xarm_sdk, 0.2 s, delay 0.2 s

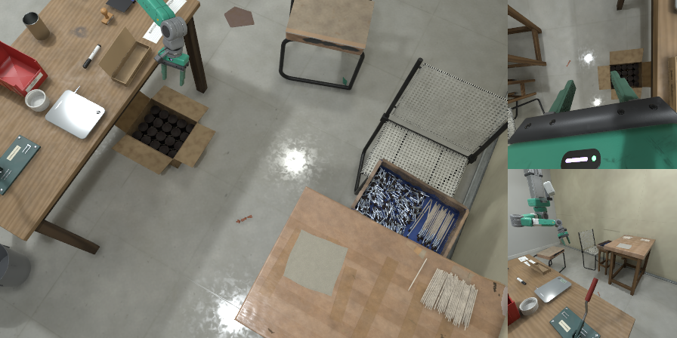R 423 5 398, 42 6 -91, 13 -99 0, 66. Base. Camera 1058 732 1867, -29 -16 -94, -49 87 0
arm.set_servo_cartesian([423.3, 4.6, 397.7, -179.7, -24.9, 7.2])
arm.set_gripper_position(509)
base.move(0.0, 0.0, 0.0)

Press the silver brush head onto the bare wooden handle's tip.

arm.set_servo_cartesian([423.3, 4.7, 397.7, -179.8, -24.9, 7.2])
base.move(0.0, 124.9, 0.0)
